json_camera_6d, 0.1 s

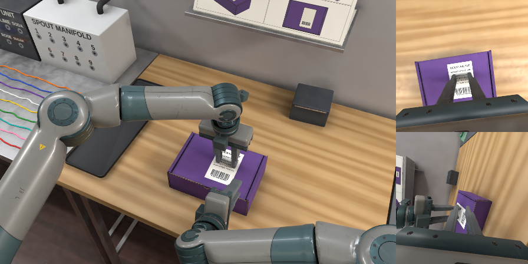R 94 143 946, 38 -34 86, -8 92 39, 22. L 81 79 1054, 8 56 82, 91 30 -29, 35. Base. Camera 1785, -2 -67 -74
{"right": {"position": [0.094, 0.143, 0.946], "rotation": [0.922, 0.214, -0.321, -0.075, 0.916, 0.394], "gripper": 0.022}, "left": {"position": [0.081, 0.079, 1.054], "rotation": [0.407, -0.773, 0.487, 0.910, 0.295, -0.291], "gripper": 0.035}, "base": [0.000, 0.000, 0.000]}

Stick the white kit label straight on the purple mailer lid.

{"right": {"position": [0.149, 0.144, 0.925], "rotation": [0.933, 0.041, -0.357, 0.052, 0.967, 0.248], "gripper": 0.029}, "left": {"position": [0.080, 0.084, 1.054], "rotation": [0.408, -0.767, 0.496, 0.910, 0.297, -0.290], "gripper": 0.036}, "base": [0.000, 0.000, 0.000]}
